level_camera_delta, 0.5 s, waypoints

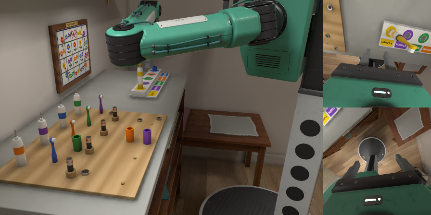R 311 90 1351, 0 100 0, 53 0 85, 110. L -45 271 1134, 0 100 0, 18 0 98, 42. Base. Camera 426, 1 38 93, 100 -2 0

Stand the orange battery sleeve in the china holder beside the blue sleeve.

R500500499 L481520303499500499500 B500500500
